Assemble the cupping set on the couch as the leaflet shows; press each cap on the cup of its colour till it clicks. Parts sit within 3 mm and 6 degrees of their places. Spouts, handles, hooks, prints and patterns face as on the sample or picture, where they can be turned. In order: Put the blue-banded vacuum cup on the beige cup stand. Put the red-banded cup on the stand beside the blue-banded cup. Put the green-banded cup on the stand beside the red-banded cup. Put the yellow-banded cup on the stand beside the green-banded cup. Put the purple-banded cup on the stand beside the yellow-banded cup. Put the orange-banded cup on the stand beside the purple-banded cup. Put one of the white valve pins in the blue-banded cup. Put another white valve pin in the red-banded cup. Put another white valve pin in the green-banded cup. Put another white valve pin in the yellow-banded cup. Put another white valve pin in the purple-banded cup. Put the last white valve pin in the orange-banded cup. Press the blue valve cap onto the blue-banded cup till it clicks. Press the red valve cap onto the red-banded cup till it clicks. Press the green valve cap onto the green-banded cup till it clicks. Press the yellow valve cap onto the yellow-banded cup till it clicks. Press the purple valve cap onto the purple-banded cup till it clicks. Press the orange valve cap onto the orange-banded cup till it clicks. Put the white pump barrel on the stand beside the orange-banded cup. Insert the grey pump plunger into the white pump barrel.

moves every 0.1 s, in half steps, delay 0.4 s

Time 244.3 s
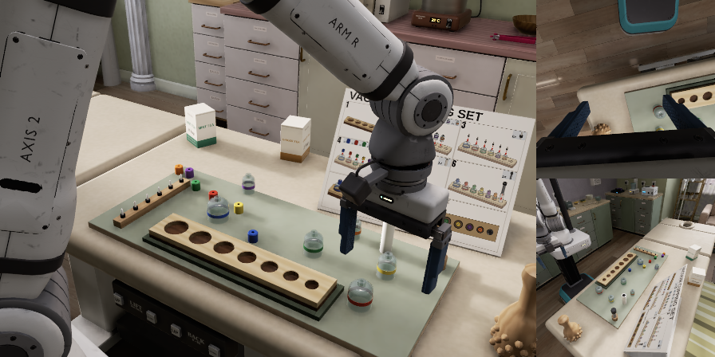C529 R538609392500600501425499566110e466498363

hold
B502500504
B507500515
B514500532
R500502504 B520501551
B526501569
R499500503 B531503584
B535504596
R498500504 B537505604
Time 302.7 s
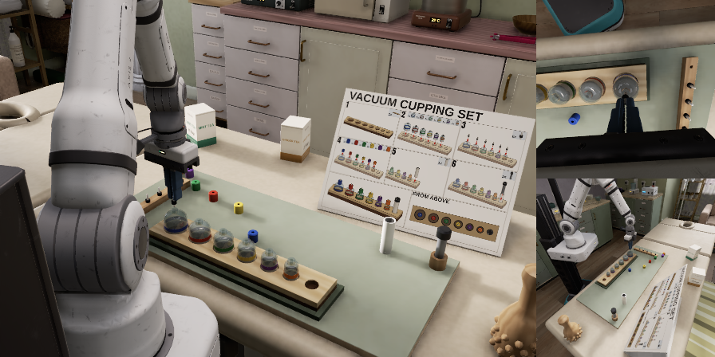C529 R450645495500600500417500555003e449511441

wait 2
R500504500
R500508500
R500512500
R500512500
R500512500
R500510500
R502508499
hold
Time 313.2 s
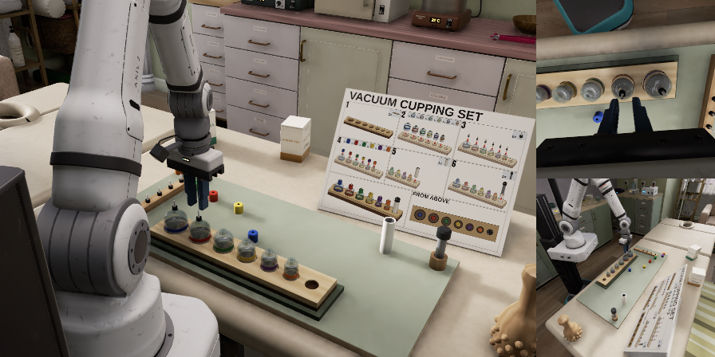C529 R463645487500600500417500555020e456508436

R420528587
R420534587
R424544582
R432552575
R451554554
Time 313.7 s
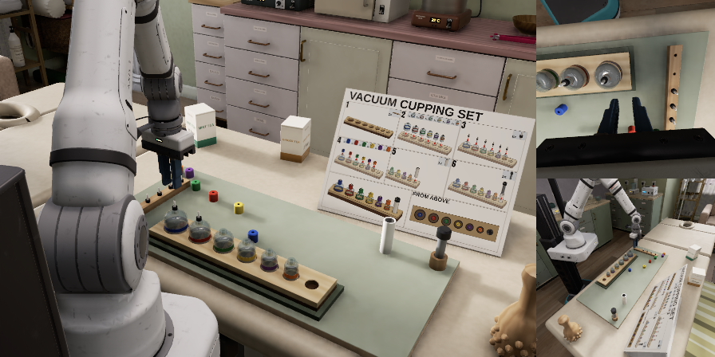C529 R447643505500600499417500555020e447514445

R471550532
R489530512
hold
R500500500
hold
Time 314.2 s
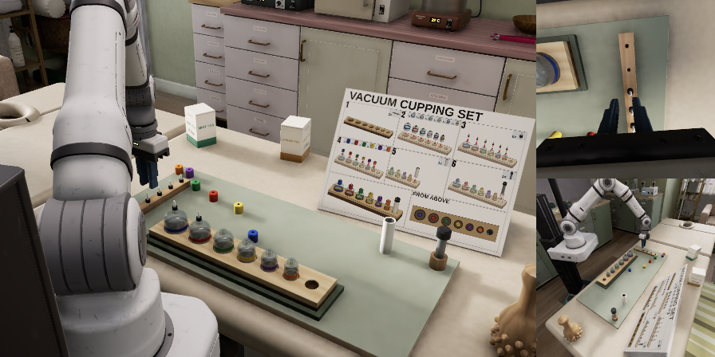C529 R428656525500600499417500555020e438529460

hold
R502508499
R502514499
R500520500
R500520500
R500516500
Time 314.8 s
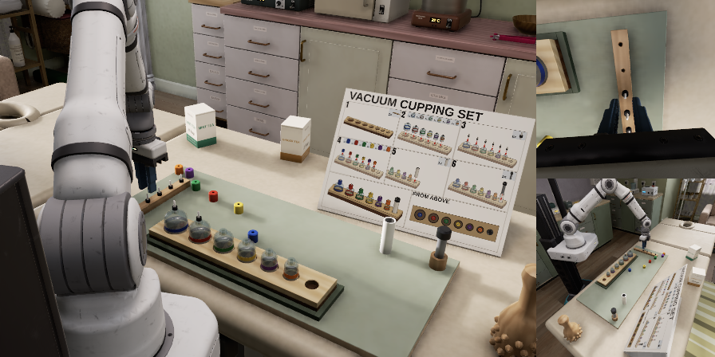C529 R427658526500600500417500555020e437532463

R500512500
R500506500
hold
hold
R500500500500500500480
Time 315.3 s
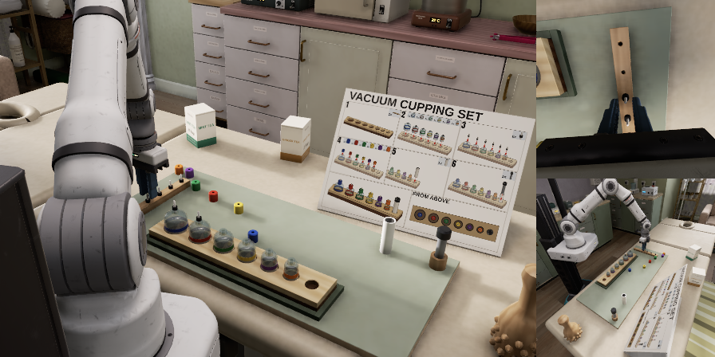C529 R428663526500600500417500555020e437535464

hold
hold
hold
hold
hold
hold
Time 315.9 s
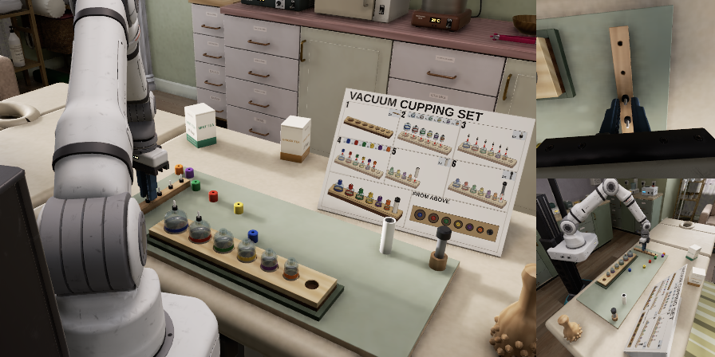C529 R428664526500600500417500555016e437536465

hold
R500484500
R502468499
R510448489
R523438476
R542434458
R560440441
